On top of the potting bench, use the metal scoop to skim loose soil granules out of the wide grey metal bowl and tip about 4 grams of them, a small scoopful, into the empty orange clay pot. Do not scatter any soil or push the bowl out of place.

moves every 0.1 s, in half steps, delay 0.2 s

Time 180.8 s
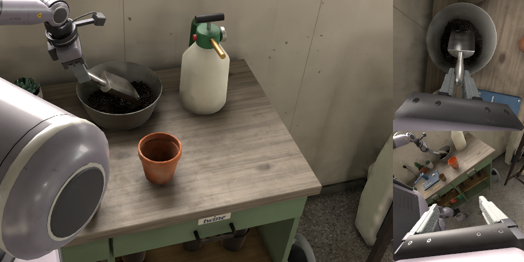C543 R521659335481565574596528500094e528676246 L446711519525595521528514405022e390634455

L473492492513502471500e447508460
L468490490512502468500e439522453
L466490489513500466500e436538448
L469492490515500467500
L475496493513500471500
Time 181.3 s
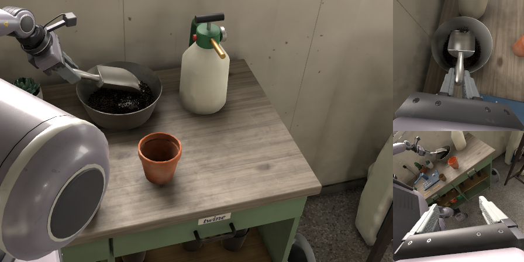C543 R521659335481565574596528500094e528676246 L440710517548582530531516406022e378635447

L481496495509500476500
L489498496506500483500
hold
hold
hold
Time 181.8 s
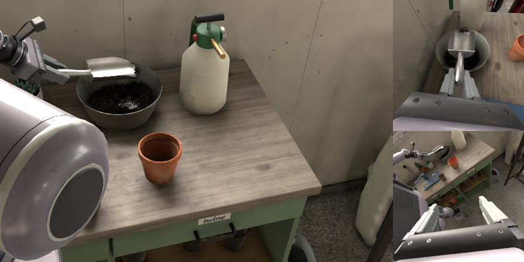C543 R521659335481565574596528500094e528676246 L434709515564567538535518408022e367648435

hold
hold
L501498498
L506494483499506502500
L513488466499512504500
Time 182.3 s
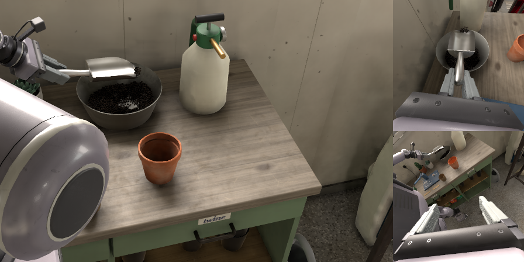C543 R521659335481565574596528500094e528676246 L435709515564567537535518408022e367648435

L523484447498518506500
L528480433497522507500
L530478426496526509500
L531476424496528509500
L533476425498528510500
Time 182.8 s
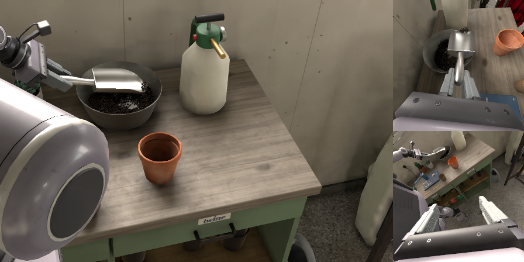C543 R521659335481565574596528500094e528676246 L440705503564572527520518404022e365643433

L535478426498526510500
L535478426498526510500e500478494
L532478429499526508500
L527482442500522506500
L522488455500516506500
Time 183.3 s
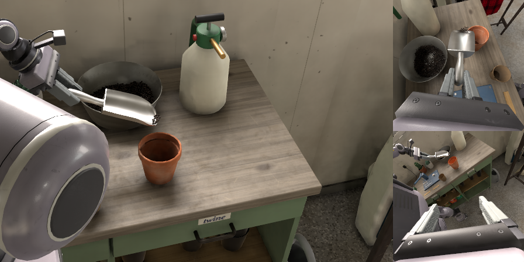C543 R521659335481565574596528500094e528676246 L448699483561579510494518402022e365634430

L512492475
hold
hold
hold
L502500501
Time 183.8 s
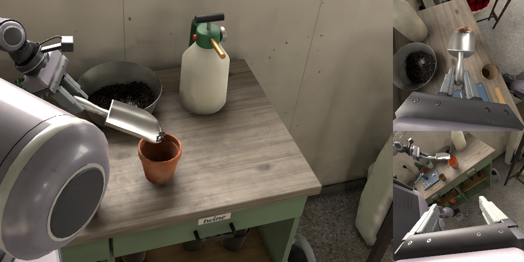C543 R521659335481565574596528500094e528676246 L451697475559581505484517403022e366631430

hold
L500500500498500499500
L503496499489496502500
L504494500478492507500
L507492498467488513500
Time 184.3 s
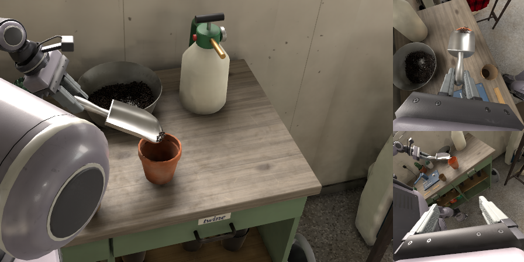C543 R521659335481565574596528500094e528676246 L451697475558581504485516402022e366631430

L510492497458484516500
L510492495453480516500
L510492495453478516500
L510492495455476517500
L510492495456476515500
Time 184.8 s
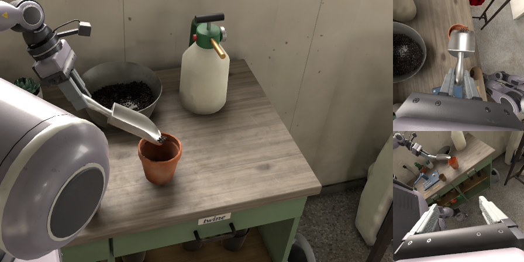C543 R521659335481565574596528500094e528676246 L454695474548586481498480402022e373628439

L510494495458476516500
L510494497459476512500
L510494497462476511500
L510494497462476509500
L510494495465478508500
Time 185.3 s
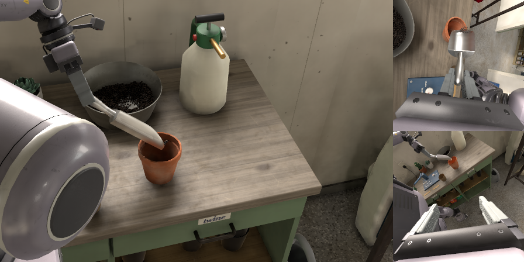C543 R521659335481565574596528500094e528676246 L456693473543580458523445420022e382628448

L508496495465476508500
L508496495465476508500
L508494495465476508500
L508496495466476506500
L508496497467476507500
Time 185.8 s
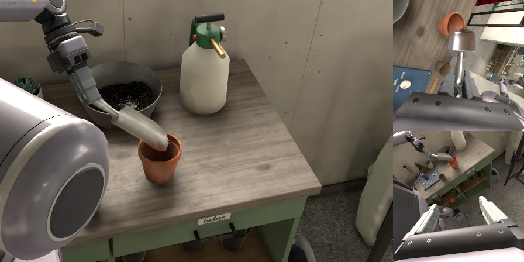C543 R521659335481565574596528500094e528676246 L459692472547567443543425449022e387631453

L504498500468478505500
L502498505469478503500
L502500507470478501500
L502500507471478502500
L502500507471478504500
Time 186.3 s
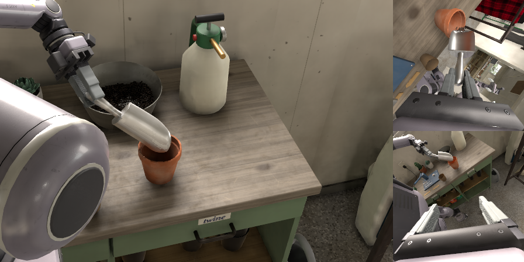C543 R521659335481565574596528500094e528676246 L460691473557551436554417483022e390633455

L502500507471480504500
L502500505471480502500
L502500505472480500500
L501500503476484501500
L501500503482488502500e496508499
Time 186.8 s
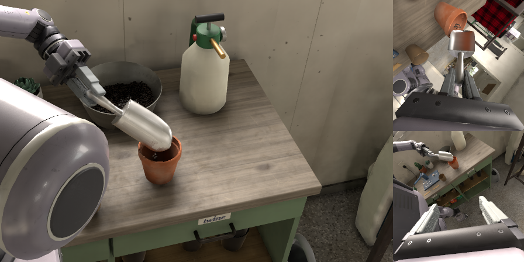C543 R521659335481565574596528500094e528676246 L461691474568535436556419516022e392635456

hold
hold
hold
L500498500
hold
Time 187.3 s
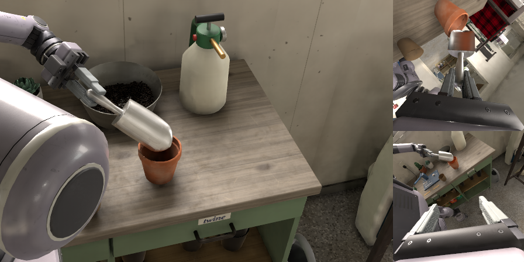C543 R521659335481565574596528500094e528676246 L461691475573529438555422528022e391636457

hold
L500492500506504496500
L499484502513508494500
L499478502521512491500
L504478500526516488500
L517490494532512482500
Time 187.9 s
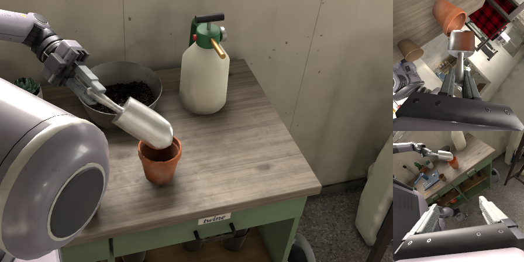C543 R521659335481565574596528500094e528676246 L461690475571530437555420523022e391636456

L532508489536506478500
L547524484537500476500
L557532479540494475500
L562538477543490476500
L562538477546488479500
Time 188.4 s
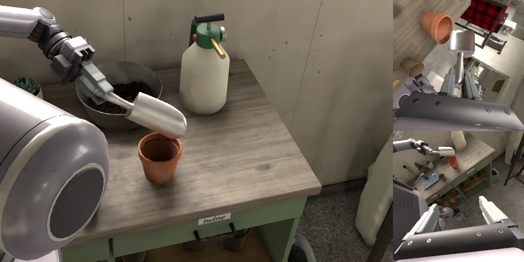C543 R521659335481565574596528500094e528676246 L467689473572537442542409494022e388635455

L566538478547488484500
L568538479546486486500
L568538479547484490500
L568538479547480494500
L571536478547480501500
